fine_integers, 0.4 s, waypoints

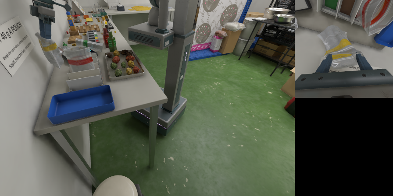R 183 716 1041, 6 36 -93, -99 13 -1, 65. Base. Camera -574 931 1236, 46 -59 -66, -78 -62 0
18346,71621,104081,-18697,21276,3469,6540,0,0,0

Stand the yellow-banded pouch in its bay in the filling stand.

10923,74930,105587,-19484,20912,3474,6822,-11,1,0
